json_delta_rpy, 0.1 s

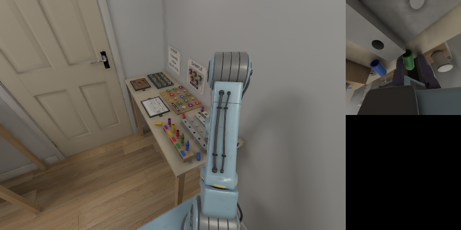R 319 -221 -6, -15 8 -98, -49 -87 0, 28. Camera 15 147 663, 67 -34 -66, -45 -89 0

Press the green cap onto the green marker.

{"arm": {"grip": 0.16}}
